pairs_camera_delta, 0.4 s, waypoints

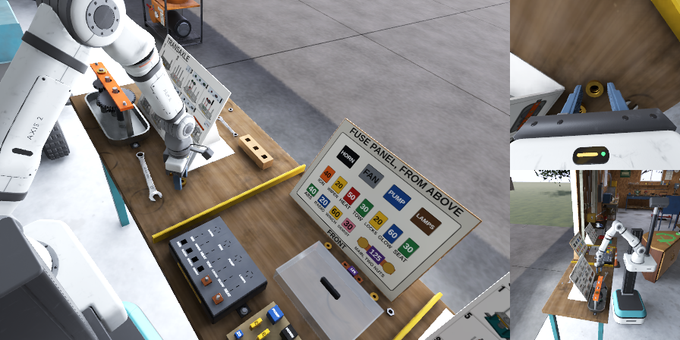R -232 31 980, -13 69 71, -15 69 -70, 45. Base. Camera 774, 13 -69 -71

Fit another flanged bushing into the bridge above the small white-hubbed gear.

position x=+0 y=+1 z=+1 rotation rx=+0.1 ry=+0.1 rz=-0.1 grip=-40 | base forward=-1 left=+0 turn_left=+0.0
